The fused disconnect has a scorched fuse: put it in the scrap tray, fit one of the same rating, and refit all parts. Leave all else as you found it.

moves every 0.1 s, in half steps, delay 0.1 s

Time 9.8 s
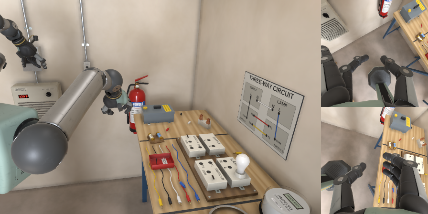C522 R461594470494573568588471539040t500470645i523528647m500528647r477528647e446563346 L347568547524584548590500456027t500524645i523398630m500479646r477398630e263530483

hold
hold
hold
hold
R498498495 L498498495
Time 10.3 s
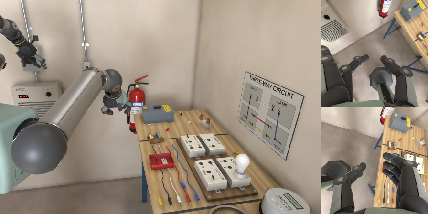C522 R461593470494573568588471539040t500470645i523528647m500528647r477528647e446563346 L346569547524584548590500456027t500524645i523398630m500479646r477398630e263530483

hold
hold
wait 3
R498498499
R500498500503502503500
R501498503504502506500
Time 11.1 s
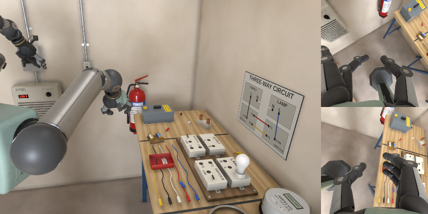C522 R461593470494573568588471538040t500470645i523528647m500528647r477528647e446564345 L346568547524584548590500456027t500524645i523398630m500479646r477398630e263530483

R502500505505502510500e525522500
R503500510508504513500
R504502512509504516500e539538503
R505502517509504518500e546540508
R503502520509504522500e549542513
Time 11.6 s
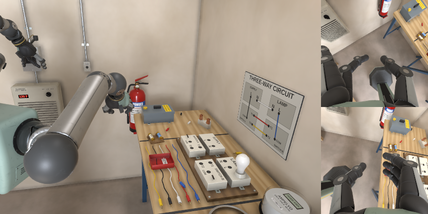C522 R462594472489568573591479534040t500470645i523528647m500528647r477528647e452570346 L346568547524584548590500456027t500524645i523398630m500479646r477398630e263530483

R502504524508504524500e552546516
R498506529508504526500e559552520
R496508535507504528500e562554530
R490508541507502528500e563554539
R486508546505500529500e566554548
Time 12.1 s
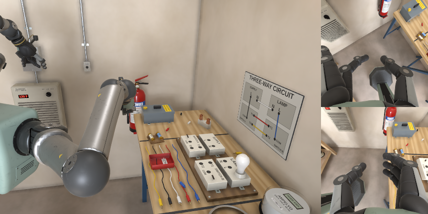C522 R463596481475557578595501530040t500470645i523528647m500528647r477528647e471586354 L346569547524584548590500456027t500524645i523398630m500479646r477398630e263530483

R478508552501498528500e568548560
R471512553499498527500e562546566
R462510559497496527500e561542579
R455510561493496525500e556530588
R448510562490496522500e553518591
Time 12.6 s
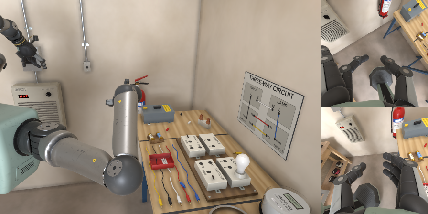C522 R456598495460549577592525532040t500470645i523528647m500528647r477528647e485596369 L347569547524584548590500456027t500524645i523398630m500479646r477398630e263530483

R442510562488494517500e548508599
R436510560485494514500e541498606
R431510558484494509500e534490609
R428512553483496505500e524482608
R428514549481496500500e516466605
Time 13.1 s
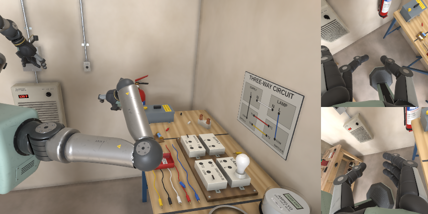C522 R439602513447552567584544532040t500470645i523528647m500528647r477528647e497597402 L346569547524584548590500456027t500524645i523398630m500479646r477398630e263529483

R429514545480498495500e506452604
R432516542482502490500e497444601
R436518537483502488500e488440593
R446520532484504484500e480438586
R456518529486508480500e472432579
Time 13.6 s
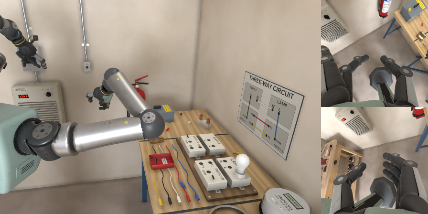C522 R422607524450565558586544525040t500470645i523528647m500528647r477528647e497585423 L346568547524584548590500456027t500524645i523398630m500479646r477398630e263530483

R464516525486510478500e469430570
R473514522491510478500e462430561
R481514519493512476500e459432551
R488512515493512476500e458436542
R495508515495512477500e453438537
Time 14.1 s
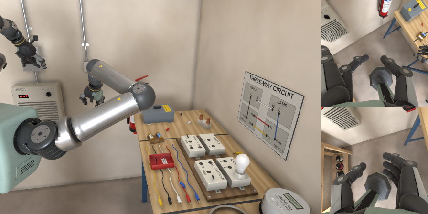C522 R413613531471580553596526512040t500470645i523528647m500528647r477528647e485563443 L346569547524584548590500456027t500524645i523398630m500479646r477398630e263530483

R501504515499514478500e456444529
R504500512501512479500e458450523
R507498511500512481500e459456520 L499498497
R509498510502510484500e463462515
R508498507503508486500e471470511
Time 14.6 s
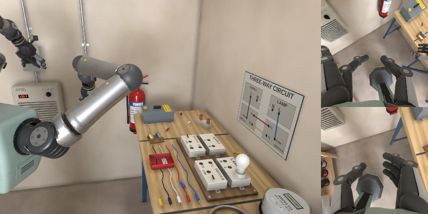C522 R414614535491584554600510502040t500470645i523528647m500528647r477528647e476552447 L346569547524584548590500456027t500524645i523398630m500479646r477398630e263530483

R508496503502508488500e476476508
R506496502501506492500e480482508
R504496501501504496500
R501498498501502498500
hold
